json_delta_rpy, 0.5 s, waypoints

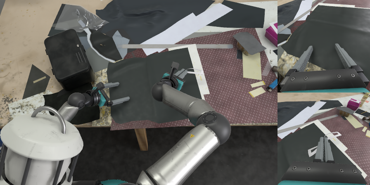R 557 -367 871, 69 -45 -57, -55 -83 -1, 2. L 507 -89 796, 46 -67 -58, -83 -56 -1, 80. Camera 4 -250 1788, 45 7 -89, 2 -100 -7

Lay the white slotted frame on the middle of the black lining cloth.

{"right": {"position": {"x": -17.4, "y": 136.4, "z": -21.7}, "rotation": {"roll": 1.4, "pitch": 1.5, "yaw": 9.0}, "grip": 0.07}, "left": {"position": {"x": -0.8, "y": 0.6, "z": -3.9}, "rotation": {"roll": 0.8, "pitch": 0.1, "yaw": 0.0}}}
